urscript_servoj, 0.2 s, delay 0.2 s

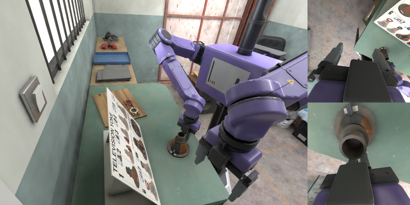R joints 112 6 57 113 -63 -64 97, 339 24 32, 1 0 -100, 31 -95 0, 14. L joints 152 18 10 84 3 -85 32, 549 300 282, 0 0 -100, 0 -100 0, 94. Torso joints 725. Base. Camera 813 385 638, -48 -66 -58, -84 54 7
servoj([1.9489, 0.1013, 0.9871, 1.9759, -1.0918, -1.1095, 1.6848]) # right
rq_move(218) # right
servoj([2.6528, 0.3159, 0.1683, 1.4585, 0.0498, -1.4769, 0.5582]) # left
rq_move(0) # left
set_torso([0.725])
set_base([0.000, 0.000, 0.0000])

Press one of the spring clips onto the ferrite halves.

servoj([1.9316, 0.0908, 0.9752, 1.9605, -1.1008, -1.0985, 1.6779]) # right
rq_move(254) # right
servoj([2.6440, 0.3162, 0.1694, 1.4467, 0.0529, -1.4828, 0.5568]) # left
set_torso([0.724])
